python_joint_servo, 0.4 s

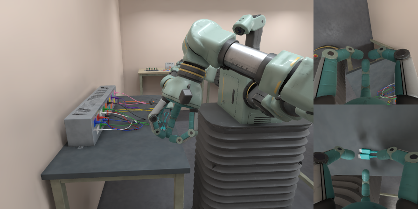R joints 102 66 -115 134 -118 69 7, 381 -238 33, 15 27 -95, -71 -64 -30, 50, tips 0 -33 134, 28 17 134, -29 16 134. L joints 131 73 -101 120 -129 124 21, 420 409 269, 35 13 -93, 87 32 38, 12, tips 0 14 132, 12 -7 132, -12 -7 133. Torso joints 278. Base. Camera 459 829 487, -4 -95 -30, -100 4 -2
right.servo_j([1.784, 1.155, -2.012, 2.340, -2.056, 1.197, 0.115])
right.gripper.move(0.050)
right.move_thumb(0.000, -0.033, 0.134)
right.move_index(0.028, 0.017, 0.134)
right.move_middle(-0.029, 0.016, 0.134)
left.servo_j([2.294, 1.280, -1.761, 2.089, -2.255, 2.168, 0.366])
left.gripper.move(0.012)
left.move_thumb(0.000, 0.014, 0.132)
left.move_index(0.012, -0.007, 0.132)
left.move_middle(-0.012, -0.007, 0.133)
torso.move(0.278)
base.move(0.000, 0.000, 0.000)

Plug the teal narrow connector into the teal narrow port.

right.servo_j([1.784, 1.044, -2.012, 2.288, -2.037, 1.288, 0.451])
right.move_thumb(0.000, -0.033, 0.133)
right.move_index(0.029, 0.017, 0.134)
left.servo_j([2.299, 1.278, -1.760, 2.086, -2.255, 2.172, 0.362])
left.gripper.move(0.013)
left.move_thumb(0.000, 0.014, 0.133)
left.move_index(0.012, -0.007, 0.133)
torso.move(0.277)
